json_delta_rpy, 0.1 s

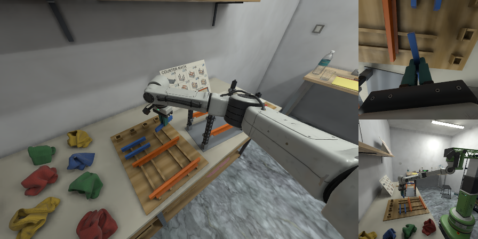R 949 -85 114, -1 -1 -100, 96 29 -2, 11. Base. Head -37 43. Camera 509 145 595, 58 -44 -68, -60 -80 0

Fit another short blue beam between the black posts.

{"arm": {"position": {"x": -15.0, "y": -10.2, "z": 10.7}, "rotation": {"roll": -0.1, "pitch": 0.5, "yaw": 5.7}, "grip": 0.00}}
